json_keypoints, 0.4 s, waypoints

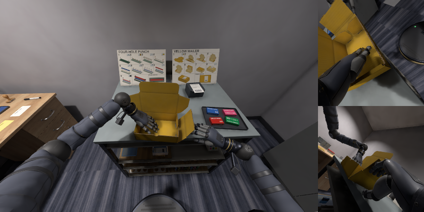R 415 -194 912, 45 72 -53, 20 50 84, 55, tips 15 11 124, 21 81 126, 4 82 125, -12 82 121, -27 84 109. L 492 98 875, 4 23 -97, 9 97 23, 29, tips 56 -104 74, 27 -143 97, 4 -153 102, -17 -145 97, -40 -123 85. Base. Head -2 44. Camera 130 -4 1410, 72 -2 -69, -3 -100 0
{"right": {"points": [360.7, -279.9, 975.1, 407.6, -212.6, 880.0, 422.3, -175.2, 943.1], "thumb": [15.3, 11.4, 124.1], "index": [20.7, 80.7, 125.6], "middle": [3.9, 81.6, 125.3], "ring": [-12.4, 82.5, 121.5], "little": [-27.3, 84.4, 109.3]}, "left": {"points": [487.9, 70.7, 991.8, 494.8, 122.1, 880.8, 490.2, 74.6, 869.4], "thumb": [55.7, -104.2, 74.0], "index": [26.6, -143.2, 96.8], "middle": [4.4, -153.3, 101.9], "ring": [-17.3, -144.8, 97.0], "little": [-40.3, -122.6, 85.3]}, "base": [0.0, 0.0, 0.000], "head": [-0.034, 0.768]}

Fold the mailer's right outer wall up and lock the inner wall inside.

{"right": {"points": [370.6, -276.6, 978.6, 415.3, -207.5, 883.5, 430.5, -170.5, 947.4], "thumb": [15.3, 11.4, 124.2], "index": [20.6, 82.0, 125.7], "middle": [3.8, 82.1, 125.4], "ring": [-12.5, 81.9, 121.6]}, "left": {"points": [488.9, 69.1, 980.6, 493.9, 120.3, 870.9, 490.8, 88.0, 860.9], "thumb": [55.0, -103.8, 74.4], "index": [26.7, -142.8, 96.5], "middle": [4.4, -134.0, 119.0], "ring": [-17.3, -145.1, 96.7], "little": [-40.4, -123.1, 84.7]}}
